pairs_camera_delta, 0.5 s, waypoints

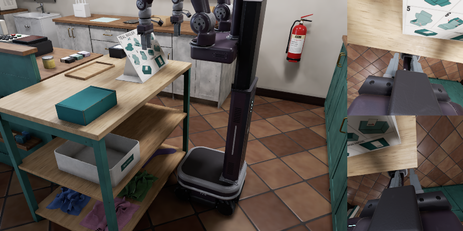R 25 -556 1810, -1 87 49, 39 -45 81, 26. L -152 -386 1484, 1 88 48, 42 -44 79, 35. Base. Camera 602, 0 -87 -49

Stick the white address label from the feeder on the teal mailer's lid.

R: position x=+0 y=+0 z=-1 rotation rx=+0.1 ry=+0.0 rz=+0.0 | L: position x=+0 y=+0 z=-1 rotation rx=+0.1 ry=+0.0 rz=+0.0 | base forward=+5 left=-72 turn_left=+0.2
